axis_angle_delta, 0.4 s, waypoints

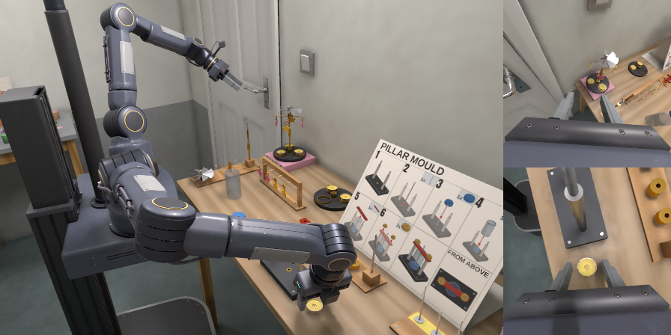R 418 -496 27, 0 34 -94, 100 1 0, 56. L 508 394 308, 68 -32 -66, -43 -90 0, 50. Camera 123 -1080 699, 24 86 -45, 95 -30 -6

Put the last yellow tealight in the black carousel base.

right position: -0.1 0.1 -0.6; rotation: -0.63 -0.74 0.24 0.1; gripper: 3.4
left position: 0.0 0.0 0.0; rotation: -0.90 0.43 0.06 0.1
